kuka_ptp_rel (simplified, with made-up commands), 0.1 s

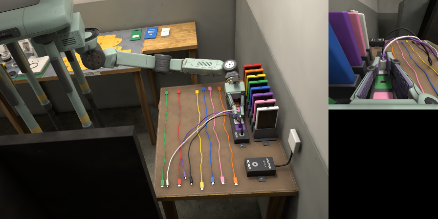R joints -10 62 63 59 56 67 78, 784 -418 830, -25 -94 -25, -97 25 0, 15. Torso joints 617. Base. Camera 403 -1225 1665, 7 75 -66, 97 -21 -15

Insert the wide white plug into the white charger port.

PTP_REL {A1 0.12, A2 -0.16, A3 -0.01, A4 -0.26, A5 0.03, A6 0.01, A7 0.28}
GRIP(0.0)
